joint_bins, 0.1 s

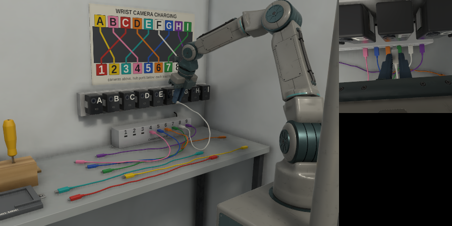R joints 37 27 46 94 -30 43 17, 658 -28 183, 43 -1 -90, 3 -100 2, 12. Torso joints 457. Camera -347 766 401, 78 -59 -21, -60 -80 2

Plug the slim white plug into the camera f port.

127 129 127 126 128 129 128 0 128
